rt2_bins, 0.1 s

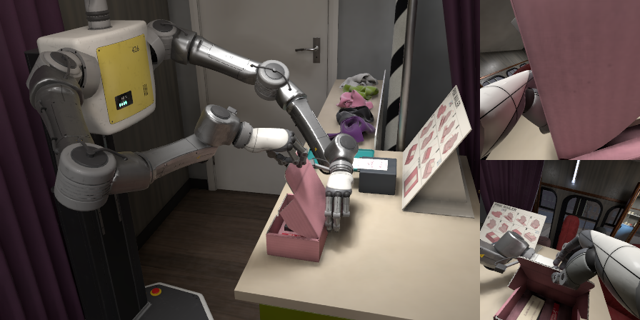R 637 -37 1077, 27 45 -85, 93 9 34, 13, tips 16 36 134, 25 65 135, 7 65 135, -11 43 71. L 738 -14 894, 10 -41 -91, -19 89 -42, 30, tips 15 -27 134, 26 -74 135, 7 -74 135, -11 -43 71. Base. Camera 995 -1055 1581, -41 81 -41, 91 42 -7

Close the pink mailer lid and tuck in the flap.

0 128 128 128 128 128 128 242 128 129 128 128 127 128 128 127 128 128 128 128 128 128 128 128 128 128 180 128 128 128 128 128 128 128 128 128 128 128 128 128 128 128
